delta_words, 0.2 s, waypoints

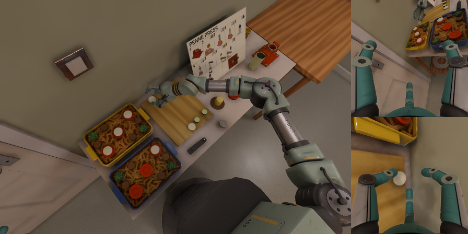R -61 777 431, -74 66 14, -16 -37 91, 59, tips 0 -38 146, 33 19 146, -32 19 147. L -358 593 -134, 24 34 91, 95 9 -29, 142, tips 0 82 147, 71 -41 147, -71 -41 147. Base. Camera 840, 7 92 38, 100 -7 0

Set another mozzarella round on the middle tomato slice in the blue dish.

R left 3 down 4 close 1t500500500i500500500m500500500 L right 0 tipaway 0 B500500500
